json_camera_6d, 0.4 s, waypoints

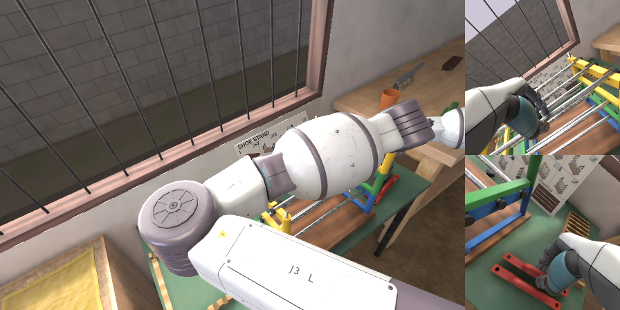R 646 87 1051, 35 84 42, -57 -17 80, 8, tips 22 43 153, 33 72 155, 9 72 154. L 312 32 700, 10 72 68, 48 57 -67, 9, tips 22 -43 153, 34 -73 154, 9 -72 155. Base. Camera 918, -13 -73 -67
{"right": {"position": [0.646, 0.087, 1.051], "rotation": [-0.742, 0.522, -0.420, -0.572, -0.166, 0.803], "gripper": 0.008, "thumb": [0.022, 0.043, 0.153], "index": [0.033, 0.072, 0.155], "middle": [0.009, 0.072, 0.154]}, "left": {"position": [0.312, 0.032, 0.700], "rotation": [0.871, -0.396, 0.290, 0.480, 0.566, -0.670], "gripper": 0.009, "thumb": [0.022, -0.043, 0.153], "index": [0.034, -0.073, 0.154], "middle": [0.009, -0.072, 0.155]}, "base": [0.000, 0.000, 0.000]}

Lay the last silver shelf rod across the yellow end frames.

{"right": {"position": [0.634, 0.021, 0.991], "rotation": [-0.720, 0.535, -0.442, -0.596, -0.150, 0.789], "gripper": 0.000, "thumb": [0.022, 0.055, 0.150], "index": [0.033, 0.067, 0.153], "middle": [0.009, 0.067, 0.152]}, "left": {"position": [0.312, 0.033, 0.700], "rotation": [0.871, -0.396, 0.290, 0.480, 0.566, -0.670], "gripper": 0.013, "thumb": [0.022, -0.041, 0.153], "index": [0.034, -0.076, 0.155], "middle": [0.009, -0.075, 0.155]}, "base": [0.000, 0.000, 0.000]}
